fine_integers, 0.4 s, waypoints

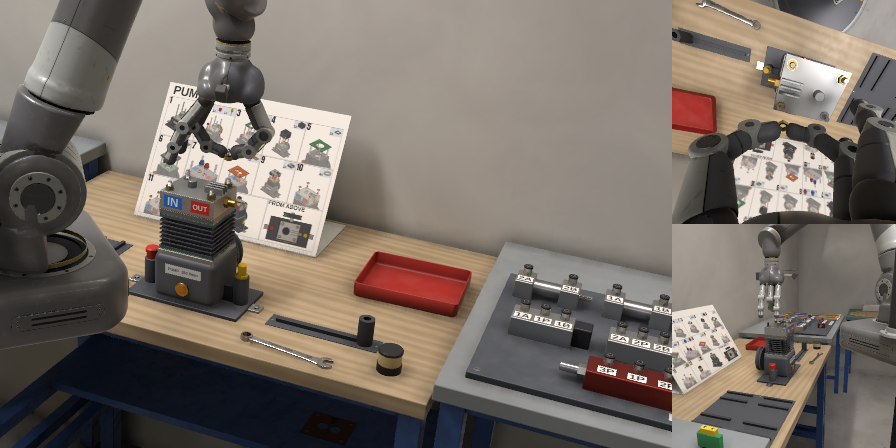R 442 266 1044, 0 0 -100, -81 59 0, 5, tips 0 -16 158, 30 95 176, 0 12 160, -30 94 176. Base. Camera -183 -1186 1596, 47 79 -39, 88 -47 9
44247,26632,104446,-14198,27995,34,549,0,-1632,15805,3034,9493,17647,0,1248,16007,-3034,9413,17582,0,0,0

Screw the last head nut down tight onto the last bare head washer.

40139,30270,104130,-23007,21356,-22,0,0,-1133,15494,3034,9457,17663,0,491,15581,-3034,9417,17577,-6,0,1
